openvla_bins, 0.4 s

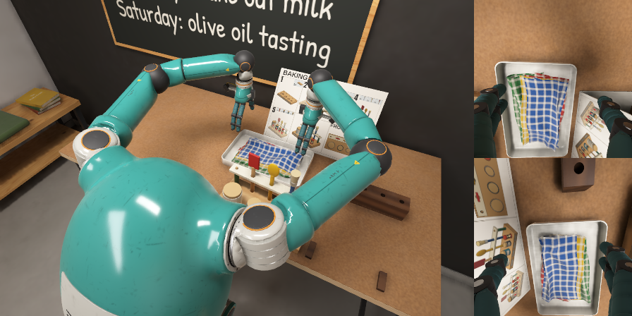R 255 -74 1011, 2 67 74, -47 66 -58, 126, tips 0 -73 146, 12 72 147, -12 73 147. L 29 -164 1101, 2 67 74, 47 -66 58, 126, tips 0 72 146, 12 -72 147, -12 -72 147. Base. Camera 828, 0 -70 -71

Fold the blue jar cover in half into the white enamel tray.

137 129 105 128 128 128 255 128 127 127 128 128 128 128 128 128 109 116 117 128 128 128 255 128 130 127 128 128 128 128 128 128 128 128 128
